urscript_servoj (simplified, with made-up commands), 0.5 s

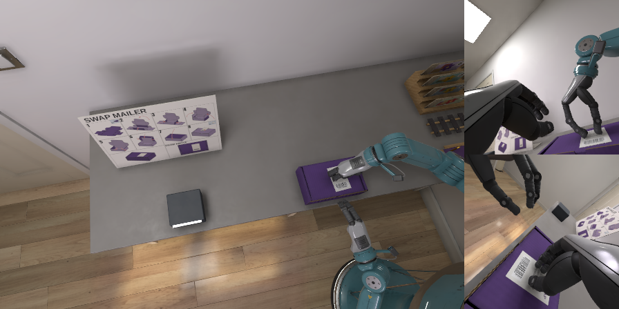R joints 78 23 -43 85 65 -82 -10, 625 -95 878, 0 0 -100, 58 81 0, 18, tips 18 31 124, 21 64 125, 4 64 125. L joints 29 14 -39 125 -29 -37 60, 561 6 934, 74 -52 -43, -53 -6 -85, 14, tips 15 -32 124, 21 -61 126, 4 -62 125. Torso joints 169. Base. Camera 718 377 1812, 25 -26 -93, -72 -69 0
right: servoj([1.3547, 0.4085, -0.7574, 1.4849, 1.1363, -1.4348, -0.1797])
right: rq_move(208)
right: set_thumb([0.018, 0.031, 0.124])
right: set_index([0.021, 0.064, 0.125])
right: set_middle([0.004, 0.064, 0.125])
left: servoj([0.5145, 0.2383, -0.6829, 2.1884, -0.5008, -0.6506, 1.0487])
left: rq_move(217)
left: set_thumb([0.015, -0.032, 0.124])
left: set_index([0.021, -0.061, 0.126])
left: set_middle([0.004, -0.062, 0.125])
set_torso([0.169])
set_base([0.000, 0.000, 0.0000])

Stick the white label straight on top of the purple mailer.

right: servoj([1.3621, 0.4095, -0.7540, 1.4523, 1.1428, -1.4326, -0.2085])
right: rq_move(199)
right: set_thumb([0.015, 0.029, 0.125])
right: set_index([0.021, 0.066, 0.125])
right: set_middle([0.004, 0.066, 0.125])
left: servoj([0.5206, 0.2424, -0.6803, 2.1866, -0.4928, -0.6513, 1.0490])
left: rq_move(210)
left: set_thumb([0.015, -0.029, 0.124])
left: set_index([0.021, -0.064, 0.126])
left: set_middle([0.004, -0.065, 0.125])
set_base([0.000, 0.000, -0.0002])
